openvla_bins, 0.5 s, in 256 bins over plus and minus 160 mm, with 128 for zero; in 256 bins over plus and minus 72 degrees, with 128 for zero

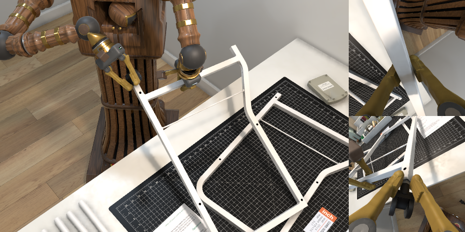R -130 -100 1207, 61 77 16, -76 52 40, 13. L 29 -104 1275, -10 28 95, -48 -85 20, 9. Camera 1878, 1 -65 -76

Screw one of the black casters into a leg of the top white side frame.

127 129 129 137 144 125 19 128 128 128 128 128 128 0
